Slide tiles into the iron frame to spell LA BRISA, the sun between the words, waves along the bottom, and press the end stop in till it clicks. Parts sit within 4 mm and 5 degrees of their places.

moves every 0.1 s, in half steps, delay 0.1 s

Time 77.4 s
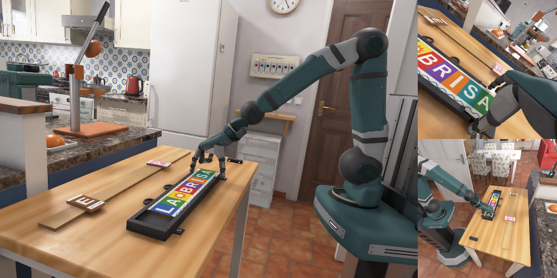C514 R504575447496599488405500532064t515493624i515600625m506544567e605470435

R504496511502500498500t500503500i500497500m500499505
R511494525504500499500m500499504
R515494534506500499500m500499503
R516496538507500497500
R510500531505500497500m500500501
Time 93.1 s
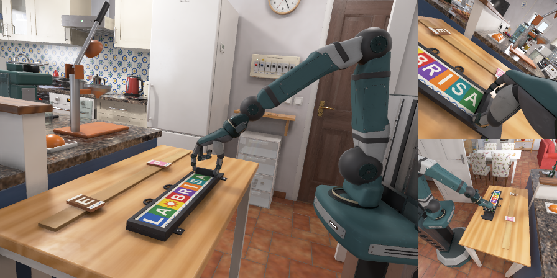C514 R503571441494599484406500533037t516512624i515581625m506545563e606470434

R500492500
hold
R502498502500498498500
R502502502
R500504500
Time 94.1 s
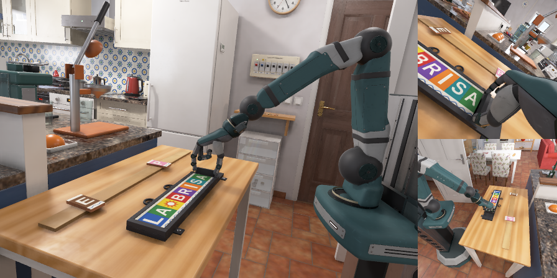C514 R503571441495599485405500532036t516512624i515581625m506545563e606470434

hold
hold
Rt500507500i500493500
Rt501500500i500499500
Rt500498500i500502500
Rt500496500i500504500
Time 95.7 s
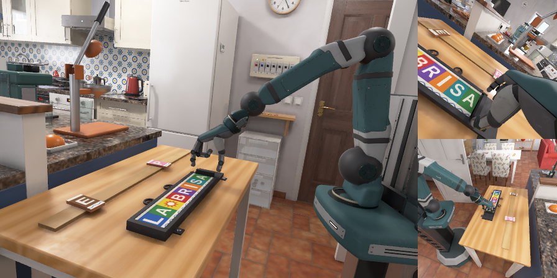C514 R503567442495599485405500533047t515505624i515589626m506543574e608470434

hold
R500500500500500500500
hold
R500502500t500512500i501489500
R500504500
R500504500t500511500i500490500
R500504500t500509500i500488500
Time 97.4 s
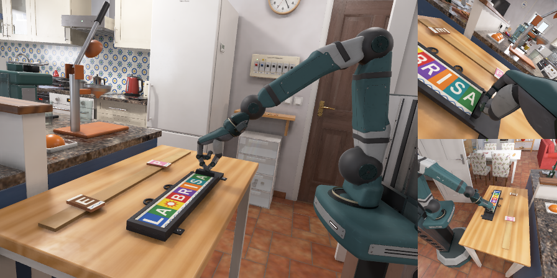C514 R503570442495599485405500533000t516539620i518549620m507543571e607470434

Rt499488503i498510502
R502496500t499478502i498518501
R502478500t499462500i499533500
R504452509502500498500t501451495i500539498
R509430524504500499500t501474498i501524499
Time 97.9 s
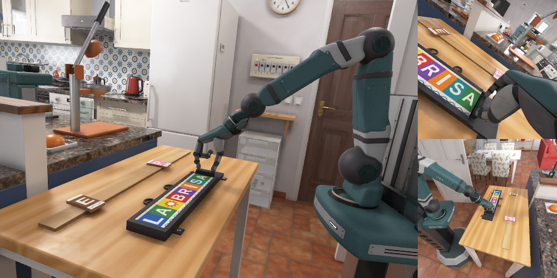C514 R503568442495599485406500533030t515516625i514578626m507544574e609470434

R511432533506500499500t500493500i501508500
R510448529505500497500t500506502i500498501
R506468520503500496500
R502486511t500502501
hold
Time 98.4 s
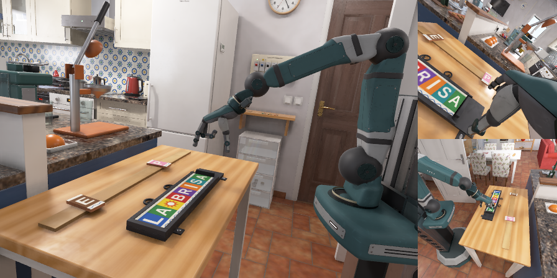C514 R506553448496599489406500533063t516494624i515600625m507544574e617469433

hold
Rt500501500
hold
hold
hold
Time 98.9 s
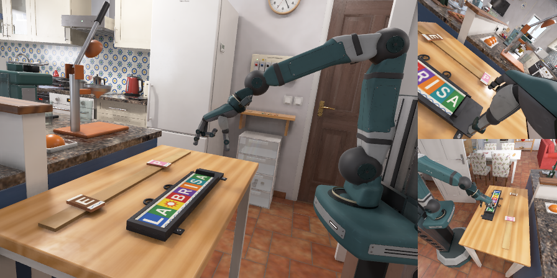C514 R506553449496599489406500533062t515494625i515599625m507544574e617469433

hold
hold
hold
hold
hold
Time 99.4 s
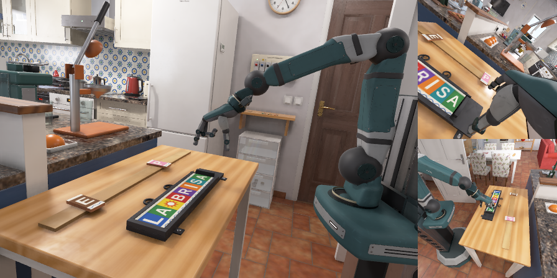C514 R506553449496599489406500533062t515494625i515599625m507544574e617469433

done
